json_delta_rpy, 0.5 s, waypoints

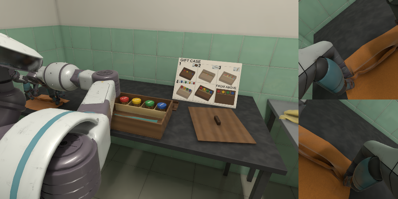R 766 376 801, 0 0 -100, 100 -6 0, 0, tips 20 48 154, 26 62 154, 9 54 82. L 788 578 801, 0 0 -100, -98 19 0, 0, tips 22 -43 154, 25 -63 154, 9 -54 80. Base. Camera -124 -430 1334, 88 20 -43, 23 -97 3

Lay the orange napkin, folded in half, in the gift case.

{"right": {"position": {"x": 0.1, "y": -0.1, "z": 12.8}, "rotation": {"roll": -0.1, "pitch": -0.1, "yaw": 0.0}, "thumb": {"thumb_x": 1.5, "thumb_y": 12.7, "thumb_z": -4.0}, "index": {"index_x": 1.7, "index_y": -10.4, "index_z": -3.8}, "middle": {"middle_x": 0.0, "middle_y": 1.0, "middle_z": -3.0}}, "left": {"position": {"x": -0.1, "y": 0.3, "z": 13.8}, "rotation": {"roll": 0.0, "pitch": -0.1, "yaw": 0.0}, "thumb": {"thumb_x": 0.7, "thumb_y": -11.7, "thumb_z": -3.2}, "index": {"index_x": 1.6, "index_y": 11.1, "index_z": -3.7}, "middle": {"middle_x": 0.0, "middle_y": -1.5, "middle_z": -1.6}}, "base": {"forward": 0.0, "left": 0.1, "turn_left": 0.0}}
